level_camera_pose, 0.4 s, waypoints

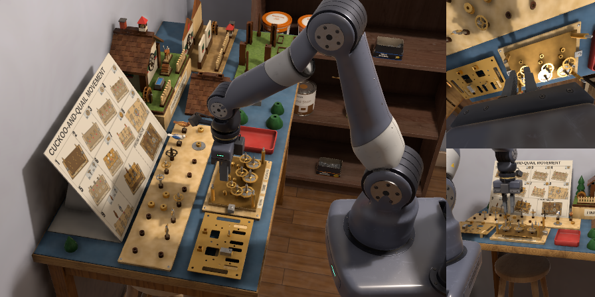R 10 1059 1131, 0 100 0, 21 0 98, 18. Camera 1160, 0 65 76, 100 0 0
R503765533500600500521500598018

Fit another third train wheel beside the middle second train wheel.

R474768526500600500521500598018
